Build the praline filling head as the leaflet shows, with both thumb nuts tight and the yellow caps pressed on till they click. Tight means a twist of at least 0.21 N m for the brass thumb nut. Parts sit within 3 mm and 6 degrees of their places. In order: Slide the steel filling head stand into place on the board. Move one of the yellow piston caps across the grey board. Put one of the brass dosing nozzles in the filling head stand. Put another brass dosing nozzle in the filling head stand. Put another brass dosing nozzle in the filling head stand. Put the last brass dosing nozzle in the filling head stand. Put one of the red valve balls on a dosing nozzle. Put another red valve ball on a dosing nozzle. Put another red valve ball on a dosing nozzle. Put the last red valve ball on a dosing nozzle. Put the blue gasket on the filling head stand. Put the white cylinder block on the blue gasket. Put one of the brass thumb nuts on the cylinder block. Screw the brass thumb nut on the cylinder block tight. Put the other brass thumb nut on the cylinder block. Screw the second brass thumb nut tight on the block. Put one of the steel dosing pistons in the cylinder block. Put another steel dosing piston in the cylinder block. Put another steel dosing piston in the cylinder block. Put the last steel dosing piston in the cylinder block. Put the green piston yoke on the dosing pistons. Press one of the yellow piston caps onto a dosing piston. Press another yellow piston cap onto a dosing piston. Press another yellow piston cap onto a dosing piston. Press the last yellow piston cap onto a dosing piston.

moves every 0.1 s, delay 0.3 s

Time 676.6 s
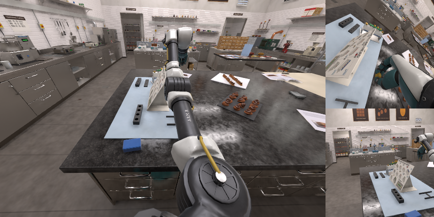C536 R529554440501600500512500599007t514536624i523557625m505559625r490543556l478542551e519547350 E442534

B504504498
B506506496
B512513493
B518519490
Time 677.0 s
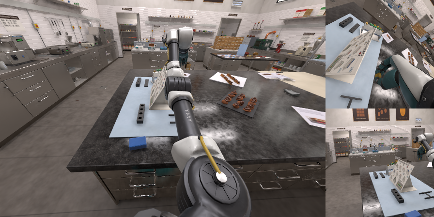C536 R530554440500600500512500599007t514536624i523557625m505559625r490543556l478542551e518547349 E442534

B525525487
B530531484
B534536481
B538539479
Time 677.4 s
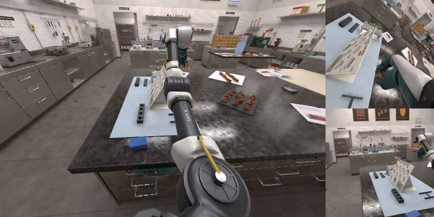C536 R528554439500600500512500599007t514536624i523557625m505559625r490543556l478542551e514548348 E442534

B542542476
B545545475
B548549474
B552552472
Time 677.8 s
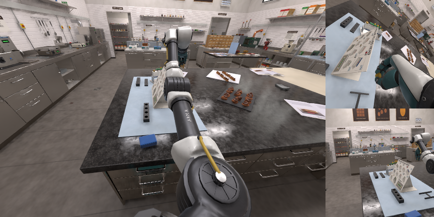C536 R528554439500600500512500599007t514536624i523557625m505559625r490543556l478542551e517547349 E442534

B553553471
B554554470
B554554470
B553553471
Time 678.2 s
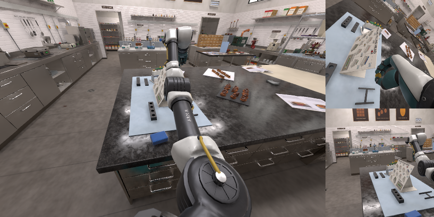C536 R528554439500600500512500599007t514536624i523557625m505559625r490543556l478542551e516547349 E442534

B552552471
B551551472
B549549473
B545546475
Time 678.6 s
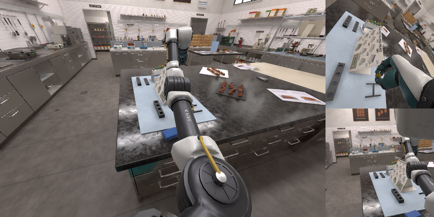C536 R529554440500600500512500599007t514536624i523557625m505559625r490543556l478542551e516547349 E442534

B541542477
B537538480
B533533482
B528529484
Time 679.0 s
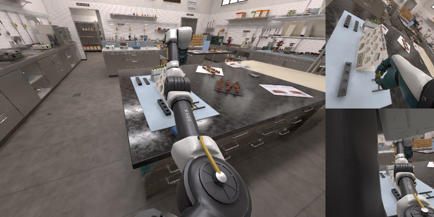C536 R529554440500600500512500599007t514536624i523557625m505559625r490543556l478542551e517547349 E442534

B523524487
B518518490
B512512493
B506507496
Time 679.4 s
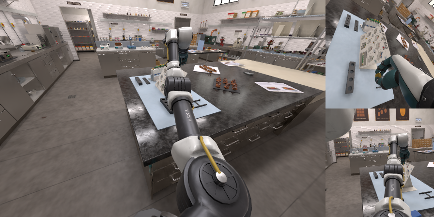C536 R529554440500600500512500599007t514536624i523557625m505559625r490543556l478542551e517547349 E442534

B503503499
B505501498
B511503496
B518506493
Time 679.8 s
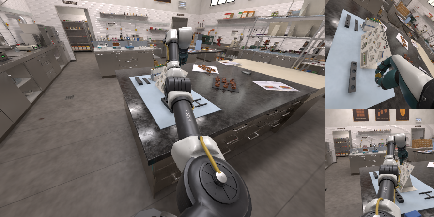C536 R529554440500600500512500599007t514536624i523557625m505559625r490543556l478542551e517547349 E442534

B524508491
Rt502520493i498489496m500487494 B529510489
B534512487
B538513485
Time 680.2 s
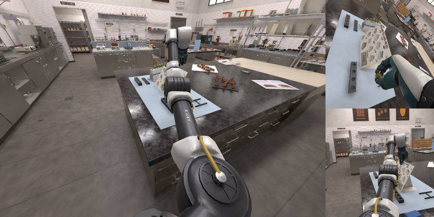C536 R528554439500600500512500599007t514536624i523557625m505559625r490543556l478542551e515547349 E442534

B542514483
B545515482
B549516481
B551517480
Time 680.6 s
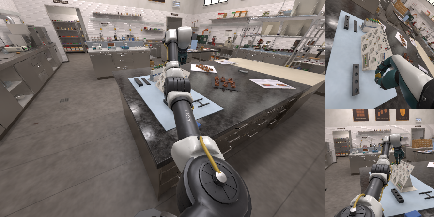C536 R528554440500600500512500599007t514535624i524556625m506558625r490543556l478542551e516547349 E442534

B552517480
B553517479
B553517479
B552517480
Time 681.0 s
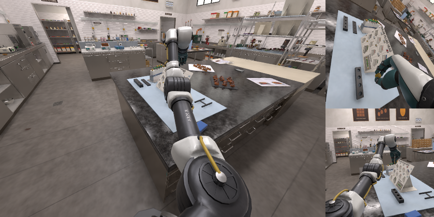C536 R528554440500600500512500599007t514535624i524556625m506558625r490543556l478542551e516547349 E442534

B551517480
B548516481
B546516482
B543514484
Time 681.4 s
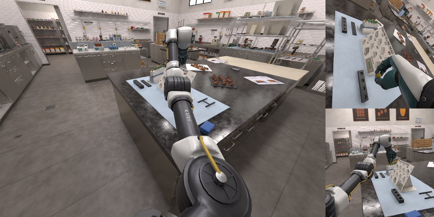C536 R529554440500600500512500599007t514535624i524556625m506558625r490543556l478542551e516547348 E442534

B538513485
B533511487
B528510489
B523508491
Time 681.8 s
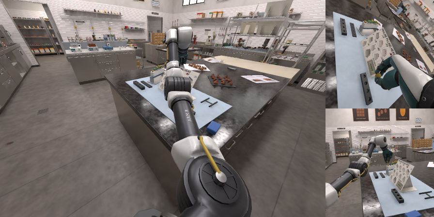C536 R529554440500600500512500599007t514535624i524556625m506558625r490543556l478542551e518547348 E442534

B518506493
B512504495
hold
B502500499
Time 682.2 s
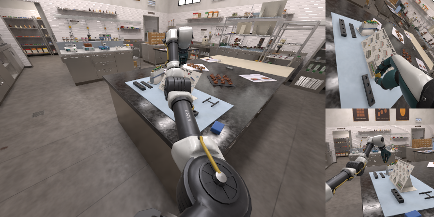C536 R529554439500600500512500599007t514535624i524556625m506558625r490543556l478542551e517547348 E442534

B502499499
B505500498
Rt503521492 B508500497
B511500496
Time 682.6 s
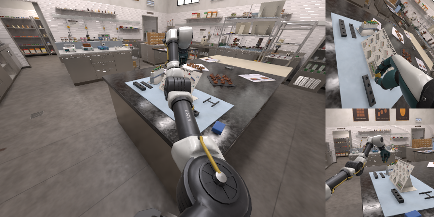C536 R529554440500600500512500599007t514535624i524556625m506558625r490543556l478542551e517547348 E442534

B513500495
B515500495
B517499494
B520499492
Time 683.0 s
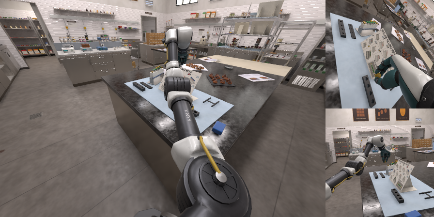C536 R528554440500600500512500599007t515535624i524556625m505558625r490543556l478542551e516547348 E442534

B522499491
B525499491
B527499490
B529499489
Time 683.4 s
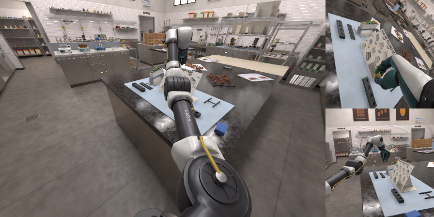C536 R529554440500600500512500599007t515535624i524556625m505558625r490543556l478542551e516547349 E442534

B531499488
B534499488
B536499487
B537498486
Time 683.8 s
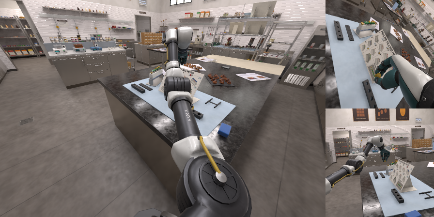C536 R528554440500600500512500599007t515535624i524556625m506558625r490543556l478542551e517547348 E442534

B539498485
B541498484
B543498484
B544498483
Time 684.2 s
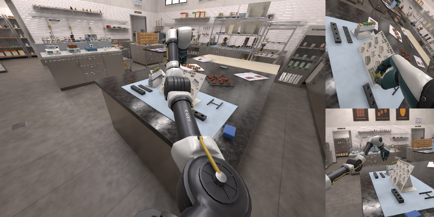C536 R529554440500600500512500599007t515535624i524556625m506558625r490543556l478542551e516547349 E442534

B546498483
B547498482
B549498482
Rt501522492m500489494 B550498481
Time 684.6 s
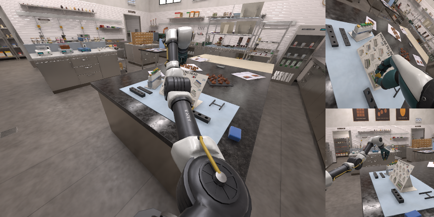C536 R529554440500600500512500599007t515535624i524556625m505558625r490543556l478542551e516547349 E442534

B551498481
B552498480
B554497480
B554497480
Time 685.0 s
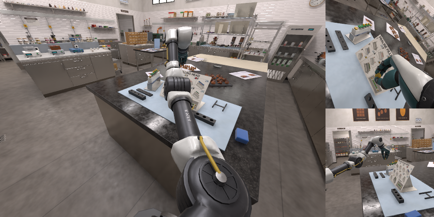C536 R529554440500600500512500599007t515535624i524556625m506558625r490543556l478542551e516547348 E442534

B555497479
B555498479
B555498479
B556498479
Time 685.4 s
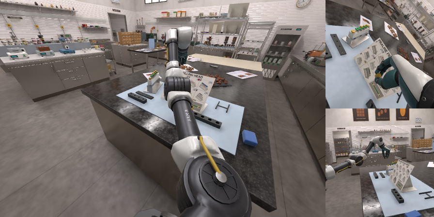C536 R529554440500600500512500599007t515535624i524556625m506558625r490543556l478542551e516547348 E442534

B556497479
B558497478
B557497479
B557497479
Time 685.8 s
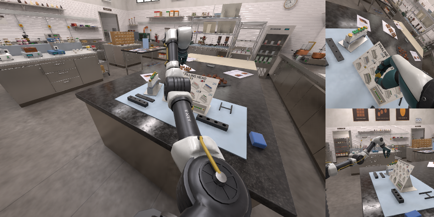C536 R529554440500600500512500599007t514535624i524556625m506558625r490543556l478542551e516547349 E442534

B557497478
B556498478
B557498478
B556497479
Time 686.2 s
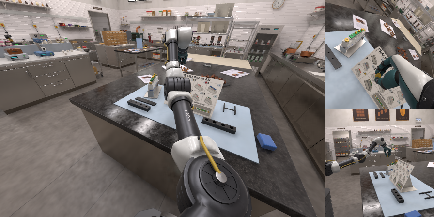C536 R529554440500600500512500599007t514535624i524556625m506558625r490543556l478542551e518547347 E442534

B556497479
B554497480
B553498480
B553498480
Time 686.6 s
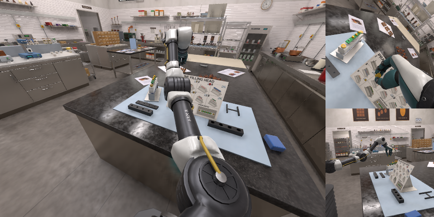C536 R529554440500600500512500599007t514535624i524556625m506558625r490543556l478542551e516547349 E442534

B552498480
B551497481
B549498482
B548498482
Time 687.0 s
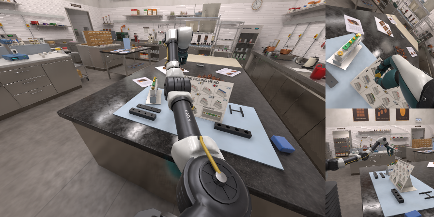C536 R529554440500600500512500599007t514535624i524556625m506558625r490543556l478542551e516547349 E442534

B547498482
B545498483
B544498484
B542498484
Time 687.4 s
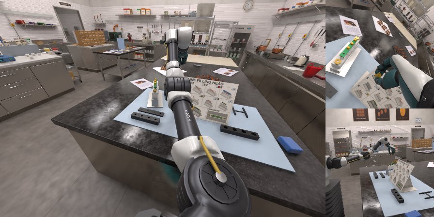C536 R529554440500600500512500599007t514535624i524556625m506558625r490543556l478542551e516547348 E442534

B541498484
B538499485
B537499486
B535499487
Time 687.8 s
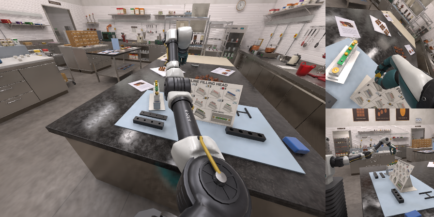C536 R529554440500600500512500599007t514535624i524556625m506558625r490543556l478542551e516547348 E442534

B533498488
B530498489
B528499489
B527499490
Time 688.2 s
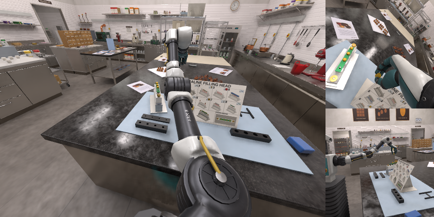C536 R529554440500600500512500599007t514535624i524556625m506558625r490543556l478542551e517547349 E442534

B524499491
Rt503522491 B522499492
B520500492
B517500493
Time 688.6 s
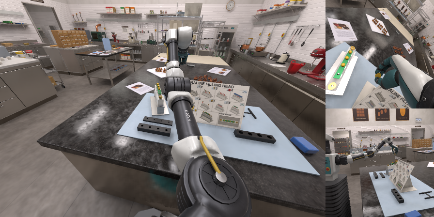C536 R529554439500600500512500599007t514535624i524556625m506558625r490543556l478542551e517547348 E442534

B514499495
B512499496
B510500496
B507500497
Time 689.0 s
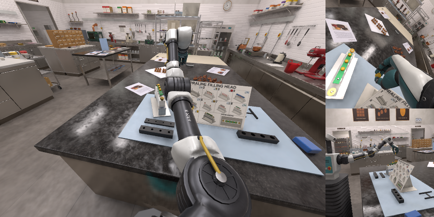C536 R529554439500600500512500599007t515536624i524557625m506558625r490543556l478542551e517547348 E442534

B505500498
hold
hold
hold
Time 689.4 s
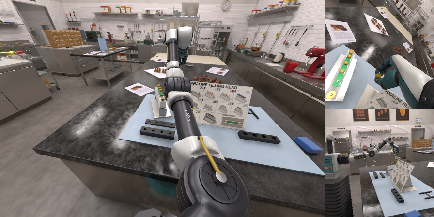C536 R529554439500600500512500599007t515536624i524557625m506558625r490543556l478542551e517547348 E442534

R493499494
R485502492500501500500
R476513490500502500500
R471525488
